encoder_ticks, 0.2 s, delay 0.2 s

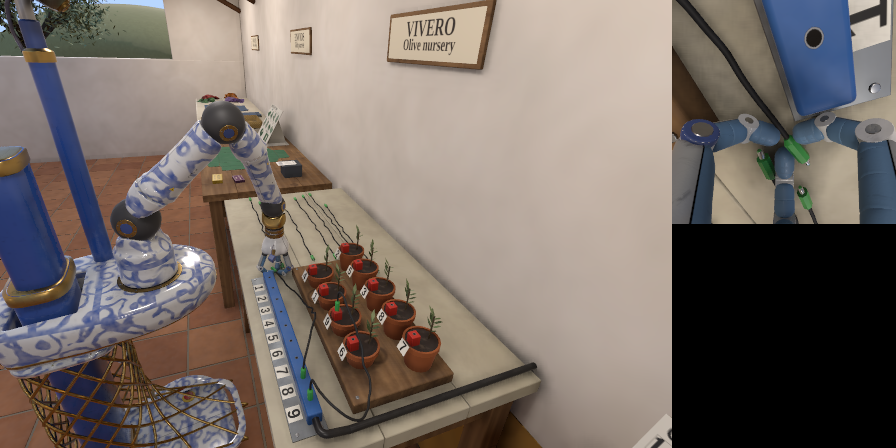R joints 25 40 34 126 -49 28 -78, 422 27 -2, 0 0 -100, -58 81 0, 15, tips 0 -13 131, 15 9 131, -15 9 131. Torso joints 523. Base. Camera 143 -928 680, 41 79 -45, 89 -45 3
2327,2501,2429,3479,1496,2372,1160,15,0,-13,131,15,9,131,-15,9,131,523,0,0,2048

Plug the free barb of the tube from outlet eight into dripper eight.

2323,2507,2424,3478,1492,2368,1165,15,0,-8,133,16,9,132,-16,10,132,523,0,0,2048
